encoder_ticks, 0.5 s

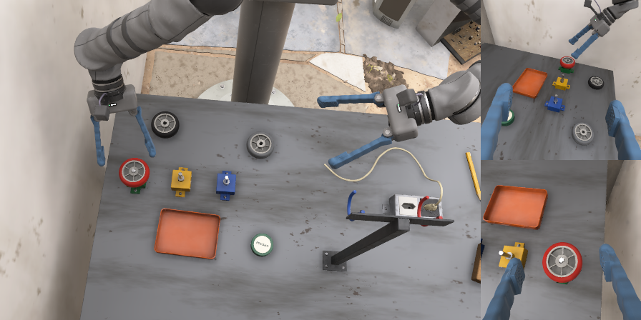R joints 121 -19 139 134 -29 -79 65, 480 -333 134, 58 14 -80, 24 -97 0, 101. L joints 58 62 -51 118 -79 61 -59, 475 102 305, 12 -89 -45, -99 -11 -5, 124. Camera 855 -126 1130, -35 5 -93, -2 100 7
3420,1828,3632,3574,1717,1146,2784,101,2712,2748,1468,3396,1152,2746,1381,124

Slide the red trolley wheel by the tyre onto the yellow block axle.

3391,1831,3650,3561,1751,1146,2764,101,2712,2748,1468,3396,1153,2746,1380,124
